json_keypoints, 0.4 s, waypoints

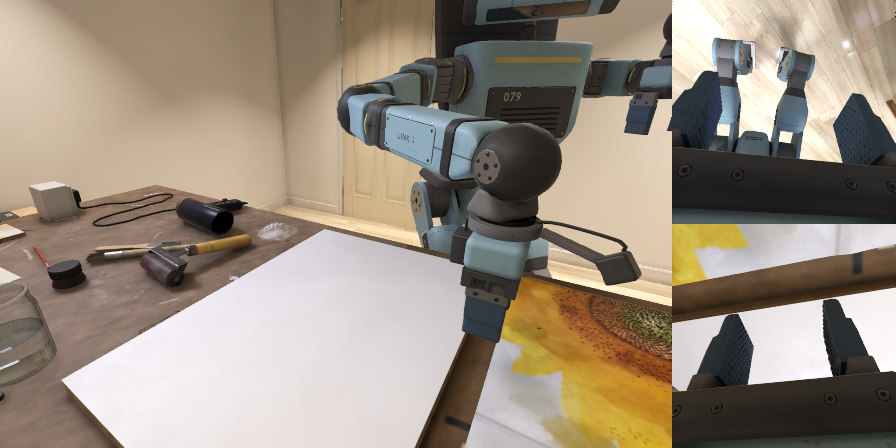R 747 -529 100, 0 0 -100, 71 -71 0, 59. L 510 -31 269, 0 0 -100, 0 -100 0, 94. Camera 1031 -766 342, -91 18 -37, 20 98 -2
{"right": {"points": [746.5, -529.0, 219.7, 719.0, -501.2, 99.6, 774.9, -557.2, 99.9]}, "left": {"points": [510.2, -31.4, 388.8, 510.4, -88.4, 268.8, 510.2, 25.6, 268.8]}}

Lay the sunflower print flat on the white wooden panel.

{"right": {"points": [764.0, -511.0, 160.8, 743.6, -490.6, 40.7, 784.7, -531.7, 40.8]}, "left": {"points": [510.4, -31.5, 388.8, 510.5, -88.5, 268.8, 510.4, 25.5, 268.7]}}
